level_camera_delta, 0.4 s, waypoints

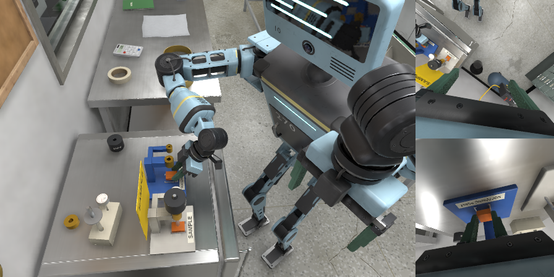R -88 804 555, -59 81 -5, 9 0 -100, 29. L 191 391 204, 0 100 0, 55 0 -83, 110. Base. Camera 851, 2 75 67, 100 -3 0

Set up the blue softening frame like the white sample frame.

R497501501500501500472 L500500500 B500500500
